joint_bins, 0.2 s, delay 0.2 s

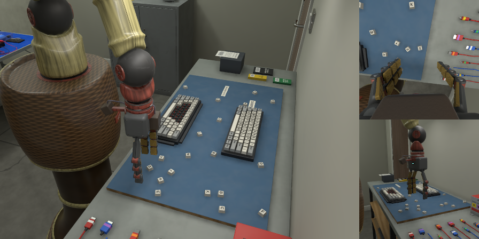R joints 43 15 34 105 0 26 -40, 377 -325 123, 0 0 -100, -5 -100 0, 99. Torso joints 328. Base. Camera 531 -876 657, -9 82 -57, 99 11 0

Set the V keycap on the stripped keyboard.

118 129 134 131 129 117 142 78 128 128 128 128
